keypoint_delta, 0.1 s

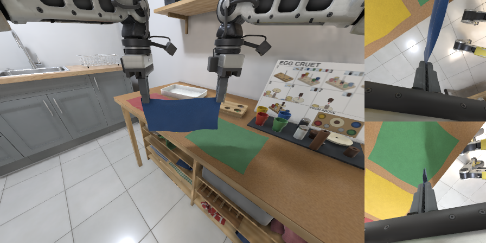R 117 135 363, 0 100 0, 2 0 -100, 2. L -112 136 358, 0 100 -1, 2 -1 -100, 2. Base. Head -7 31. Camera 325, 0 52 85, 100 0 0

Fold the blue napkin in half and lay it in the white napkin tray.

R500500499500499506500499497 L500500500500499495500499504 B507500571
